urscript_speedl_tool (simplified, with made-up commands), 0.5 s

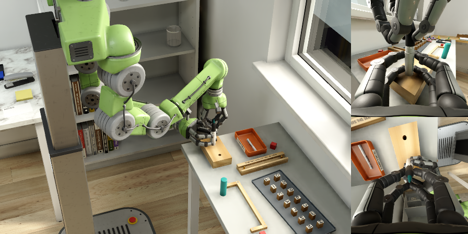R 141 1254 1569, 0 100 0, -99 0 -16, 11, tips 18 -13 146, 18 14 146, -18 5 146, -18 -5 146. L 140 1314 1552, 81 0 -59, -59 0 -81, 13, tips 19 14 145, 18 -14 146, -18 -14 146, -18 14 146. Base. Camera 1382, 0 61 79, 100 1 0

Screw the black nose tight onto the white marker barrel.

right: speedl(in_tool([0.020, -0.030, 0.001, -0.01, 0.00, 2.20]), a=5)
right: rq_move(255)
right: set_thumb([0.000, 0.000, 0.000])
right: set_index([0.000, 0.000, 0.000])
right: set_middle([0.000, 0.000, 0.000])
right: set_ring([0.000, 0.000, 0.000])
left: speedl(in_tool([0.000, 0.000, 0.000, 0.00, 0.00, 0.00]), a=5)
left: rq_move(254)
left: set_thumb([0.000, 0.000, 0.000])
left: set_index([0.000, 0.000, 0.000])
left: set_middle([0.000, 0.000, 0.000])
left: set_ring([0.000, 0.000, 0.000])
set_base([0.000, 0.000, 0.000])
